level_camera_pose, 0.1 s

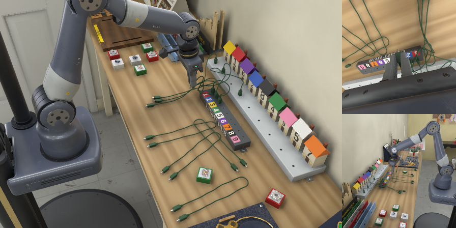R 73 844 1032, 13 99 1, -34 3 94, 11. Base. Camera 1848, 0 70 72, 100 0 0
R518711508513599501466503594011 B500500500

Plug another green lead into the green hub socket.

R526711507528596507467502594000
